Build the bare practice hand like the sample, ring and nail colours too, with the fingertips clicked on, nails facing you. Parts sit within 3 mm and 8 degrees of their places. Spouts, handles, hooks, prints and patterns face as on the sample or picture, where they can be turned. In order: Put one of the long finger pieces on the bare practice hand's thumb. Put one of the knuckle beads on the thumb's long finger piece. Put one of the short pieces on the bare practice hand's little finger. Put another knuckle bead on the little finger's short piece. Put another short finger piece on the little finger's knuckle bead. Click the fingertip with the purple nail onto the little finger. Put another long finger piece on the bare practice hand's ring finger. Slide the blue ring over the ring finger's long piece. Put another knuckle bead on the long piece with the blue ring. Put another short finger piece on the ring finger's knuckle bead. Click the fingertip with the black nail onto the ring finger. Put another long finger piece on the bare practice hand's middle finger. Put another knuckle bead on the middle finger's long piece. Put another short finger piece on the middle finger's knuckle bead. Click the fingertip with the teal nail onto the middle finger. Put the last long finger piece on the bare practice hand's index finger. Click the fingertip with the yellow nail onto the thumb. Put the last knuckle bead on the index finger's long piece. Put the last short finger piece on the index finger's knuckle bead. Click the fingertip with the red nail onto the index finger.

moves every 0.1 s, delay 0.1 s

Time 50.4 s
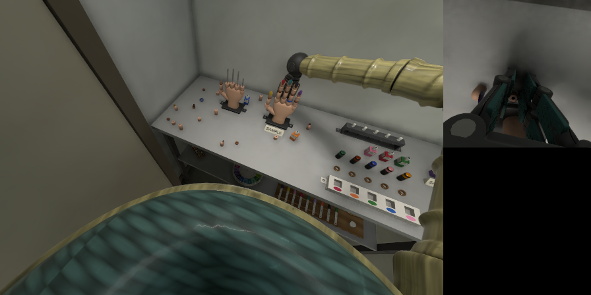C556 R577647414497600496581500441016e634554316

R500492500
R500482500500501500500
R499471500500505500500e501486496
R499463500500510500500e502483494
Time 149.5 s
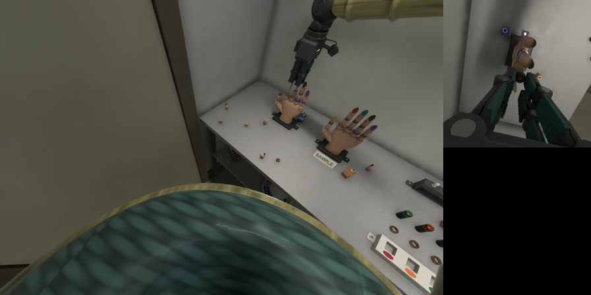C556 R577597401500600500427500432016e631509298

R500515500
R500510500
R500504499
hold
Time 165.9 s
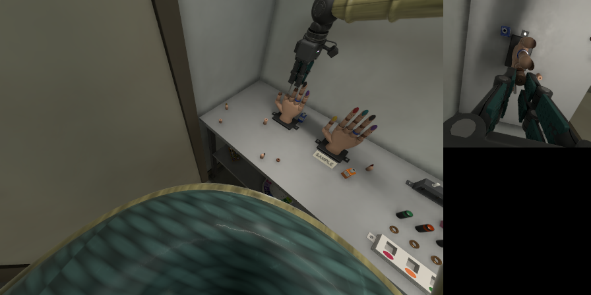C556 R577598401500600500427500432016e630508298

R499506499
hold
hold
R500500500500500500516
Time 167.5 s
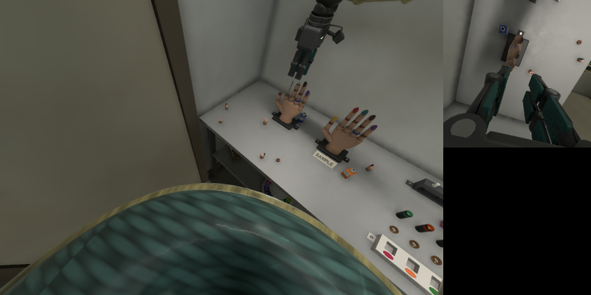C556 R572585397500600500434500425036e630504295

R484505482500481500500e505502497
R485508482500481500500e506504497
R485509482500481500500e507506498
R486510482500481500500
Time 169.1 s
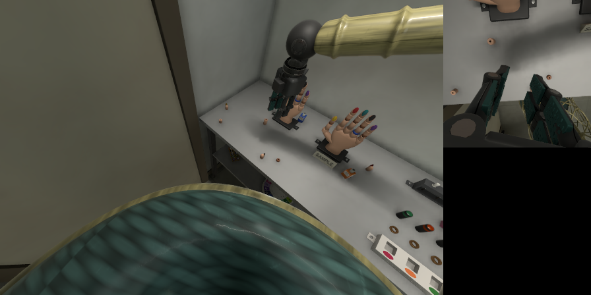C556 R553606365500600500542500409036e641514292

R494514481500481500500e507510499
R493514481500481500500e506509500
R494514481500481500500e505509500
R495514480500482500500e506509499
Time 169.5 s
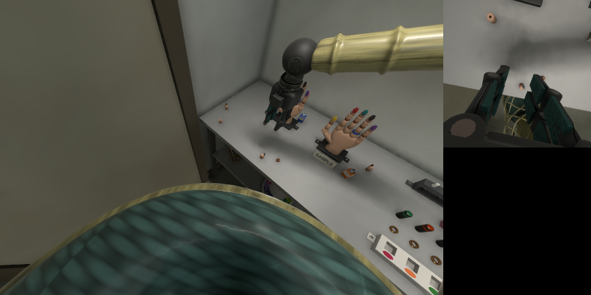C556 R550612356500600500566500425036e644518291

R495514480500482500500e506509499
R494513480500481500500e505509500
R494513480499481500500
R495513480499481500500
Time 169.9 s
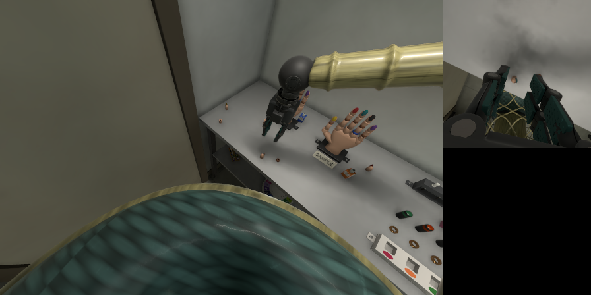C556 R548617349500600501582500443036e646522291

R495513479500481500500
R494513479500481500500e506510500
R494513480500481500500
R495515481499482500500
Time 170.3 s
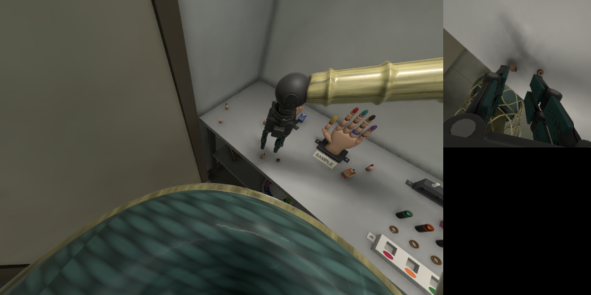C556 R546624339500600500596500473036e648525291

R495516482499482500500
R494517484500483501500e502512504
R496517489500489501500e501513505
R498515494e500509505
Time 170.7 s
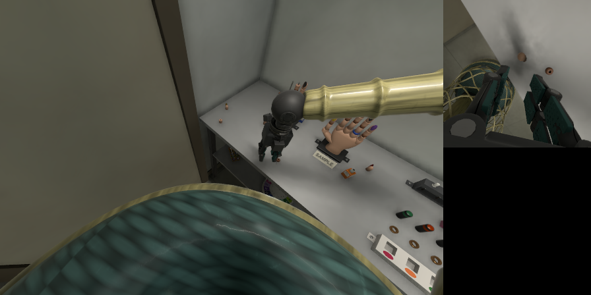C556 R544631331500600500600500498036e649529293

R499509498e498505504
Re500502501
hold
hold
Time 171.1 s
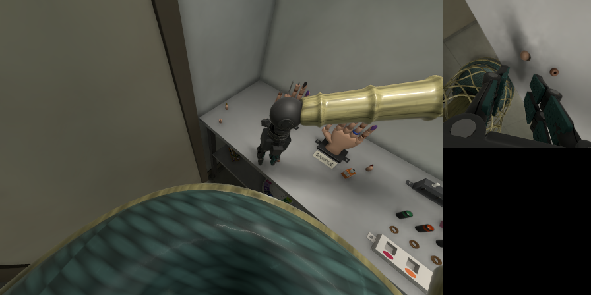C556 R543635330500600500600500500036e649532294

R500504503500501500500
R500509507
R500514511500502500500
R500517514500502500500e497512510
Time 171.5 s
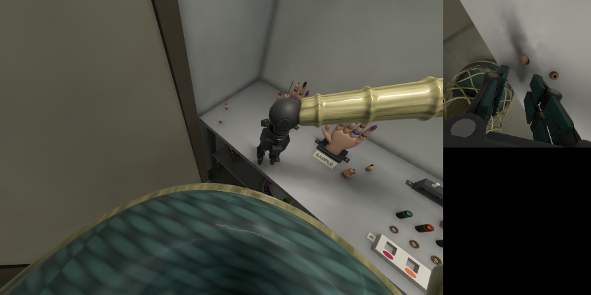C556 R543637332500600500600500499036e648533295

R501518512500502500500e497513509
R501517508e498512507
R500514504e497509506
R500510502e498506504
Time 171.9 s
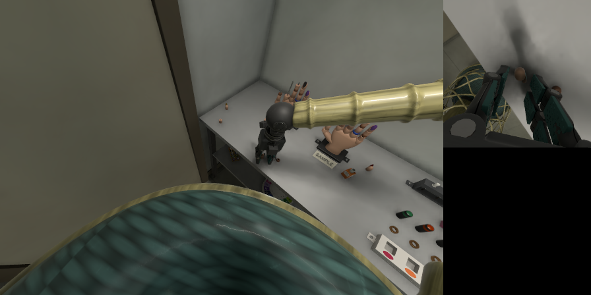C556 R544645337500600499600500496036e647538299

Re499504502
R499502500
hold
hold
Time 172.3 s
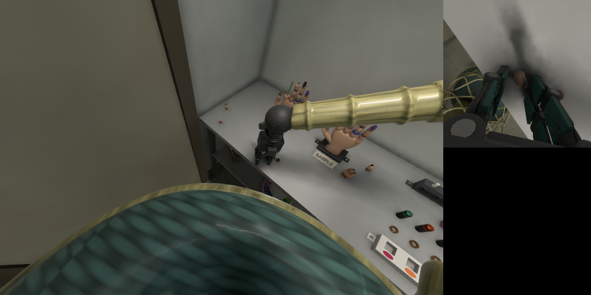C556 R544647337500600500600500496036e647540300

R500499499500500500464
hold
R500500500
hold
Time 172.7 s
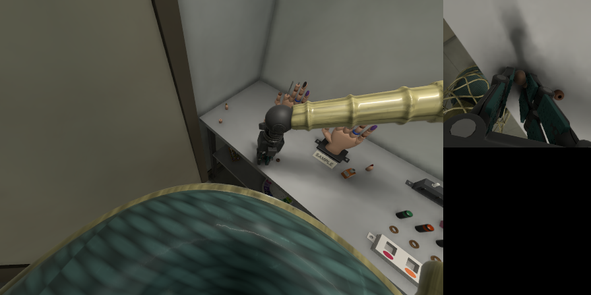C556 R544647337500600500600500496017e647540300

R500499500
R500492500
R500484501500501499500
R501478504500505499500e501488494
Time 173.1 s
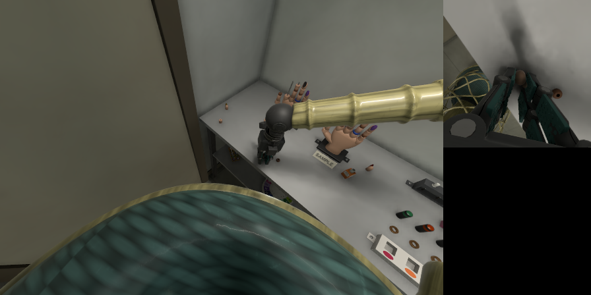C556 R544645337500600500600500496017e647539299

R502476509500510500500e503488492
R505478513500515500500e502489493
R506481515500517500500e501490494
R507483517501518500500e499491495
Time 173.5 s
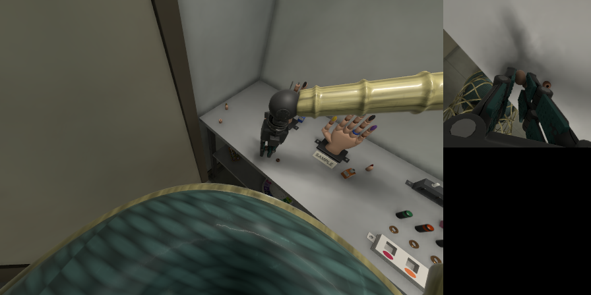C556 R545635342500600500598500479017e647534297

R508484517501519499500e499491496
R508485518500519499500
R508485517500519500500
R508485518501519500500
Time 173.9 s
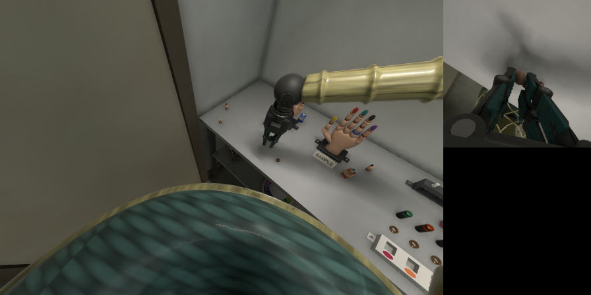C556 R549628349501600500588500452017e647530295

R509485517501519500500e499492496
R508484517500518499500e499493497
R508484517500518499500
R507484517501519500500
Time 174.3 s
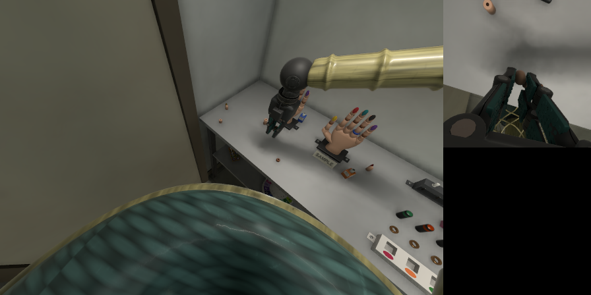C556 R552621357501600500571500429017e647525293

R508484517501519500500
R508484517501519500500e496491499
R508484517501519500500e497492499
R507483517500518500500e496491499
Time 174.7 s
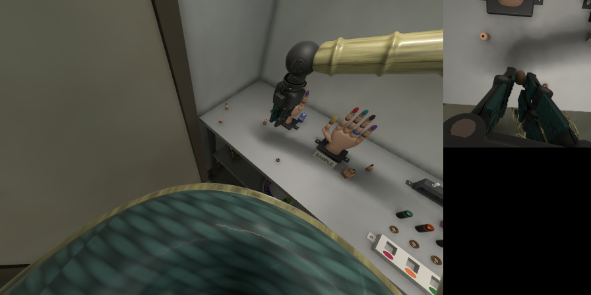C556 R556614364501600501548501412017e645521292

R507483516500518499500e494491500
R507483517501519499500
R507484517501519500500
R507483517501519500500
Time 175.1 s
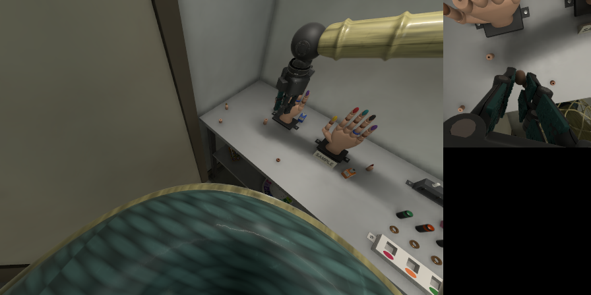C556 R559607371502600501521501402017e643517292

R507483517501518500500e494491501
R507484517501518500500e494493502
R507484517500519500500e493492502
R507484517501519500500e492491502
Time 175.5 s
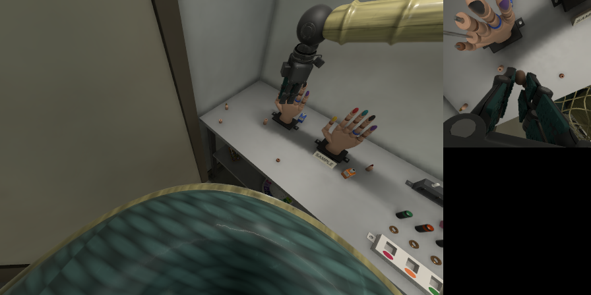C556 R562600379502600502493502400017e640513292

R507484517501519500500e492491502
R508485517501519500500e491491502
R508485518501518500500e491492503
R509485518501519500500e491493503
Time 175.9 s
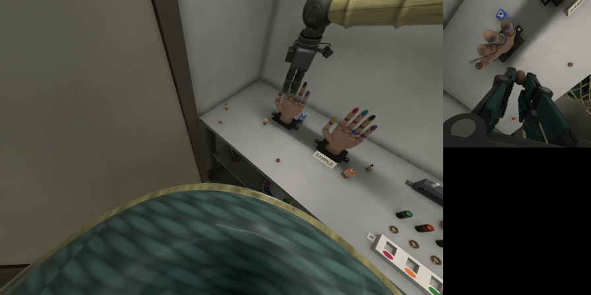C556 R566593387502600502465503407017e637509293

R510487518501519500500e491493504
R511489519501518500500e491495505
R512491520501518500500e492496506
R515497519501514500500e494500506
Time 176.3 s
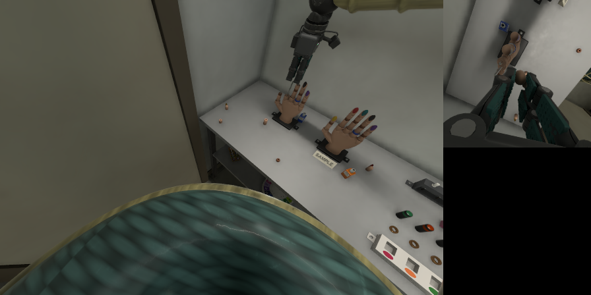C556 R570587395502600502440503420017e633506294

R516501517501510500500e497503506
R511508511500505500500e499506505
R505512505e500506505
R501509501
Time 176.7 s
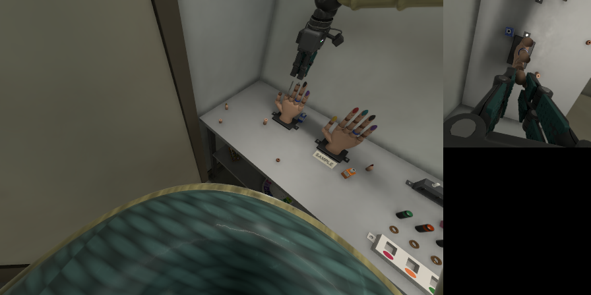C556 R576588401502600502430503428017e632507296

hold
hold
hold
R499502500500502500500
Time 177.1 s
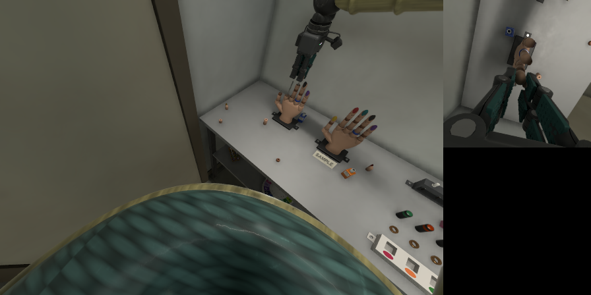C556 R576591401502600502430503428017e632508297

R499504500500503500500
R499505500
R500504500
R500505500
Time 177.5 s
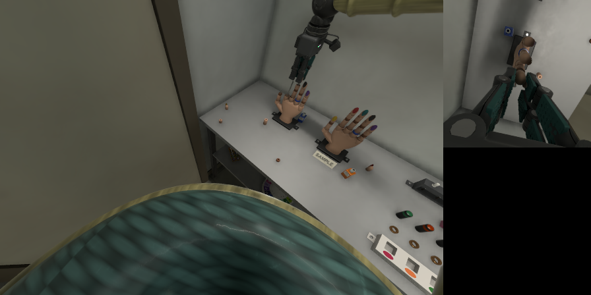C556 R576592401502600502429503430017e632509297

R500505500
hold
R500502500
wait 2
R500504500
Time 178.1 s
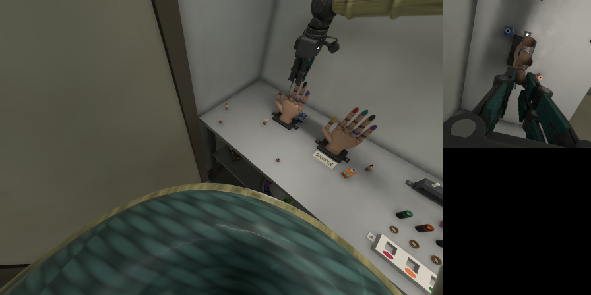C556 R576594401502600502429503430017e632509298

R500507500
R500509500
R500510500
R500512500
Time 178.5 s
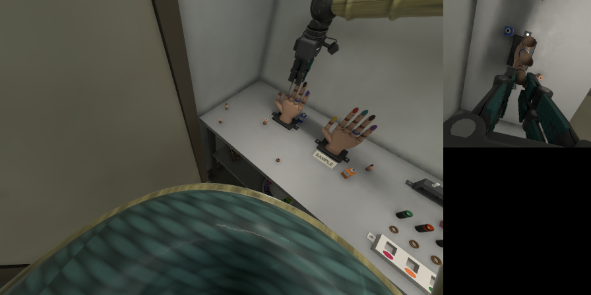C556 R576595401503600503429504430017e632509298

R500514499
hold
hold
R500507499e504507501
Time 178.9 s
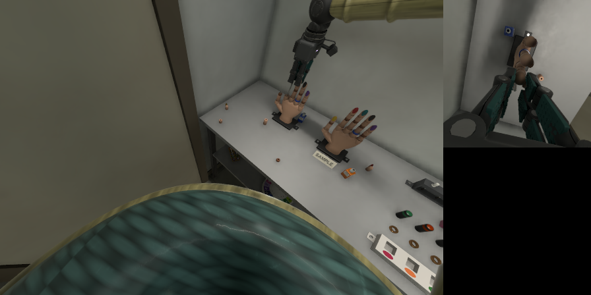C556 R576596401503600503429504430017e631509299

R500504499
R500501499
R500498499
hold
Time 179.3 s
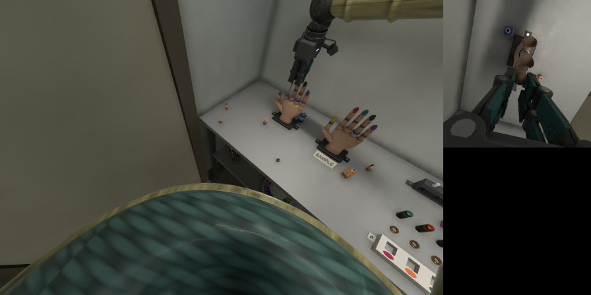C556 R576595401503600503429504430017e632510298

hold
R500498499500500500517
hold
R500490499
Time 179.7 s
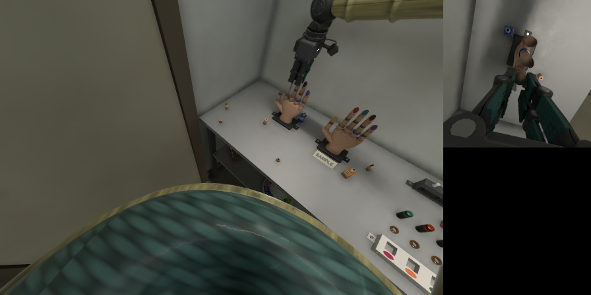C556 R576595401502600503429503430020e632510298

R498482500
R490476502e492491501
R479476503e487491505
R465491503499500500500e481494513
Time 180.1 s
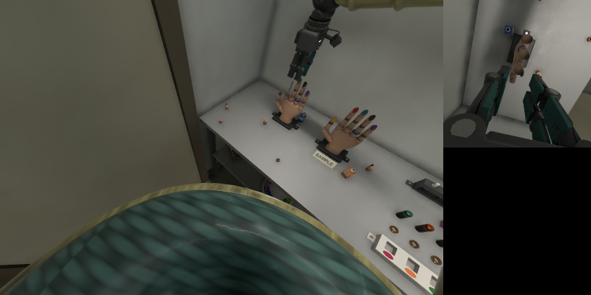C556 R573587401502600503429503430034e631507297

R455510502e477499520
R458529499499500500503e482506520
R467542495499500501500e489512518
R477549492e494516516
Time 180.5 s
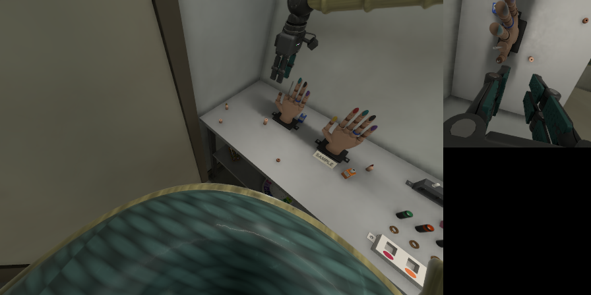C556 R557594401502600501429502430036e623507304

R483552493e497519515
R485554494500500501500e497522516
R488554496e497523516
R492550497499500501500e497522515
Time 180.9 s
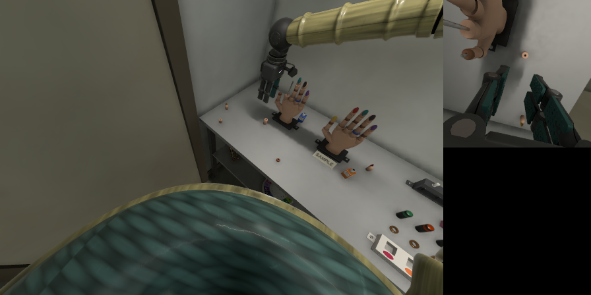C556 R549617399501600501429501430037e620514311

R495543498e498520513
R498532499e499516509
R500521499
R500509500
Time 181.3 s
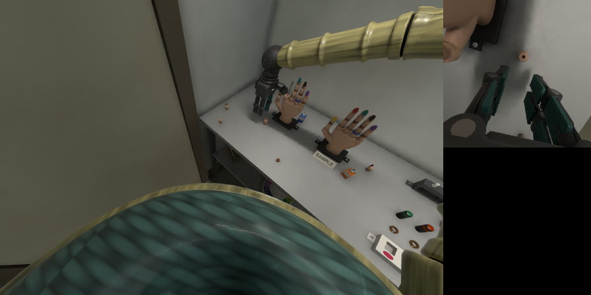C556 R547634398501600500429500430037e618523317

hold
R500499500
hold
R501500499
R503504496
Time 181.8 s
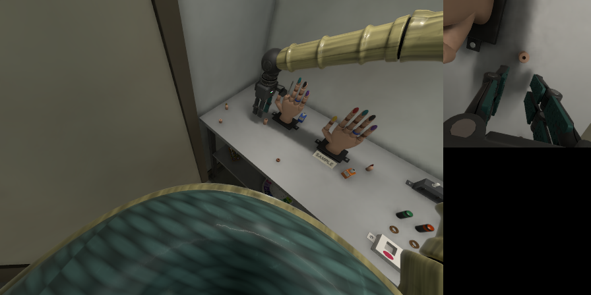C556 R547635398500600500429500430037e618524317

R506508493
R509513491
R510516490
R507516493
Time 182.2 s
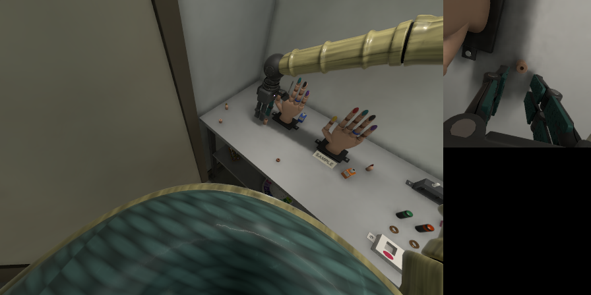C556 R550640395500600500429500430037e620525316

R503512496e505507500
R501507499
R500502500
hold
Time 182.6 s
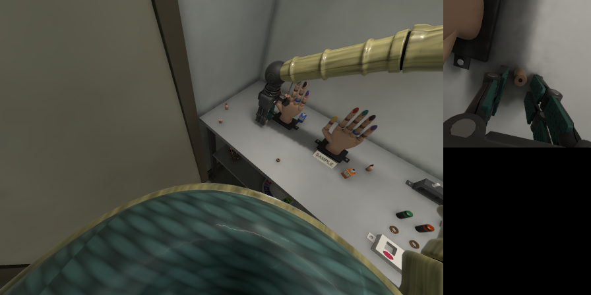C556 R552644393500600500429500430037e622527316

hold
R500500500500500500463
hold
hold
hold
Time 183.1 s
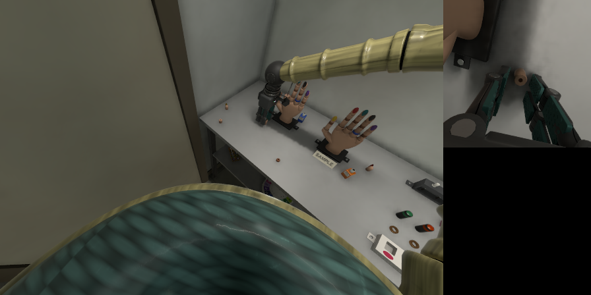C556 R552644394500600500429500430025e622527316

hold
hold
R500498499
R500492500
R500483500
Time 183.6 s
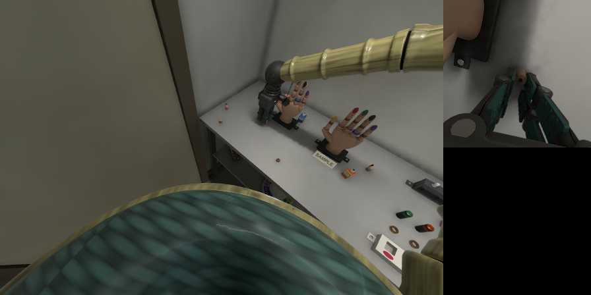C556 R552643393500600500429500430016e622527316

R499470502e503487492
R499460504500501500500e503483489
R501452507e500480489
R502450510e499481490
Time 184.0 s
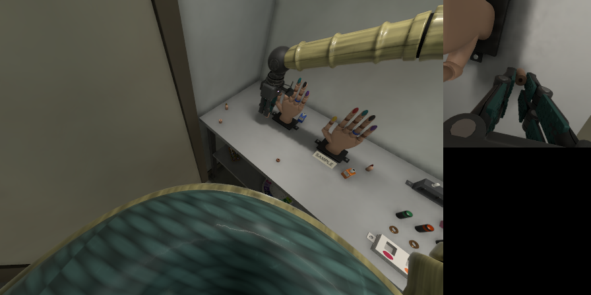C556 R552629395500600500428500431016e623521313

R504449514e498482491
R507451516500501500500e497484492
R511451516e498486492
R516452515e499487492
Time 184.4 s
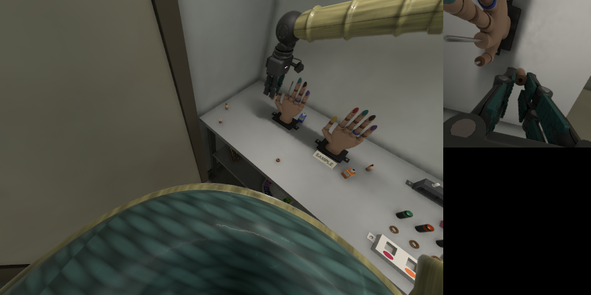C556 R554607401500600500427500431016e622514309

R521454515e502489491
R527460513500501500500e504491491
R531472507e509494489
R531486500e513498488
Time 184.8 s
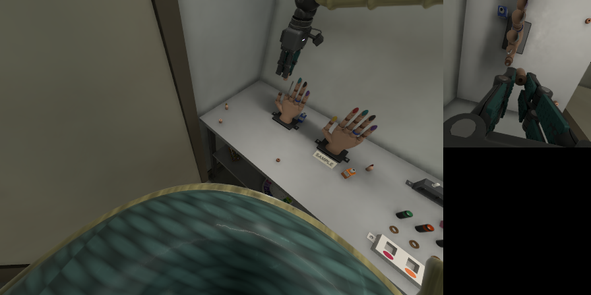C556 R564589406500600500427500432016e623509305

R521500498e510502493
R508509499e505504498
R500509500
hold
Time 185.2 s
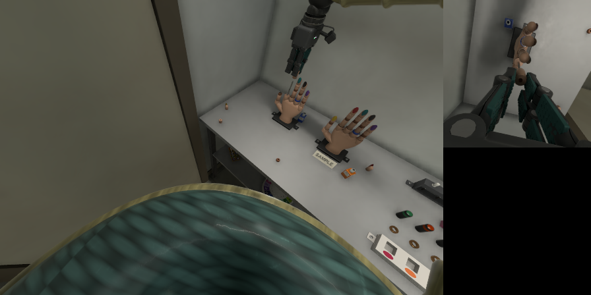C556 R572589406500600500427500432016e627509302

hold
hold
R500503500
R500505500
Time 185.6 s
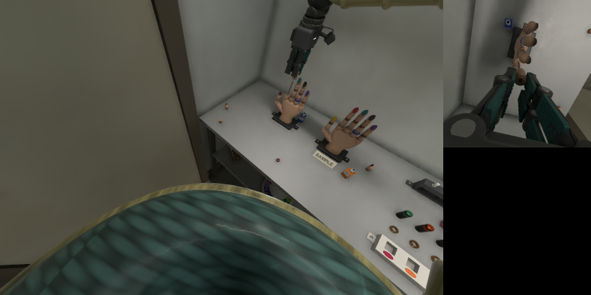C556 R572589406500600500427500432016e627509302

R500505499
R500504499
R500504500
R500505500
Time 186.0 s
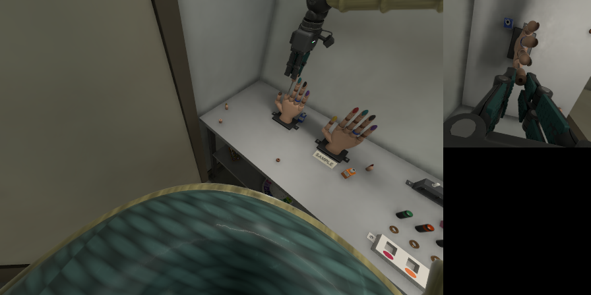C556 R572591406500600500427500432016e627510302

R499504500
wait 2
R500499500
R500500500
R500506500
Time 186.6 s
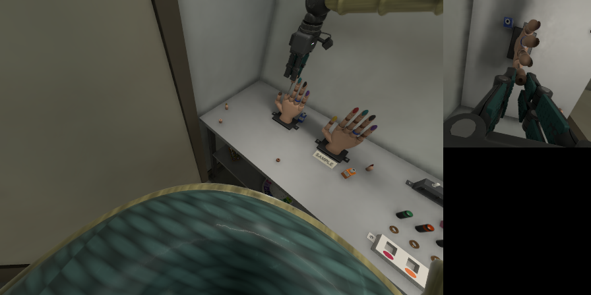C556 R572593406500600500427500432016e628510302

R500513500
R500520500e503510505
R500525499e504513506
R500527499
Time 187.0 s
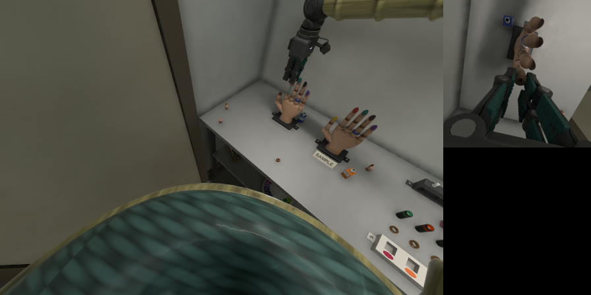C556 R572598406500600500427500432016e628513304

R500524500
R500517500
R500512499
R500506499
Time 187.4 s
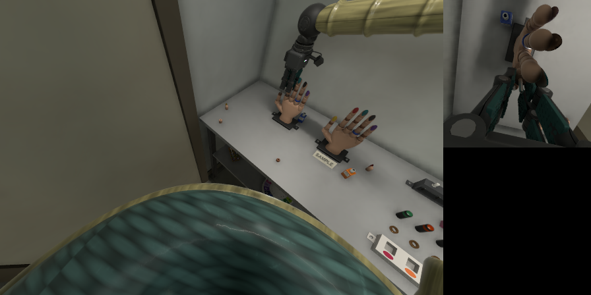C556 R572608406500600500427500432016e629517306

hold
hold
R500500500500500500516
hold
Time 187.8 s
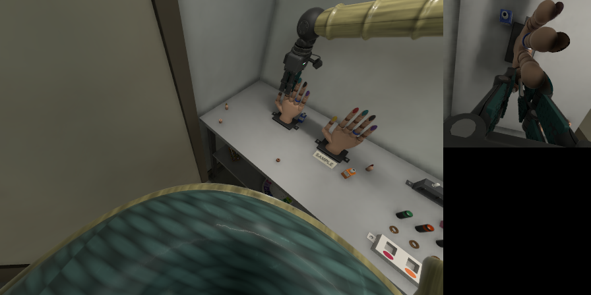C556 R572610406500600500427500432016e629517306

hold
hold
R499498500
R500491500
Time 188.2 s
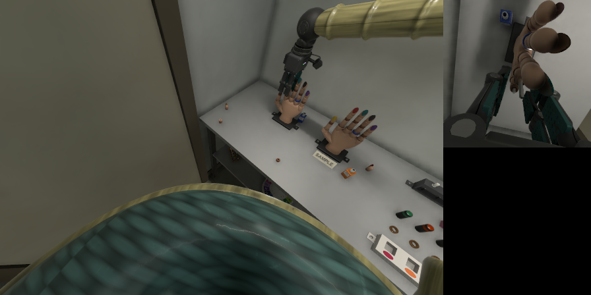C556 R572610406500600500427500432032e629517306

R499482500e500495497
R499472500e499491495
R499467500e497487494
R501464500e497486493
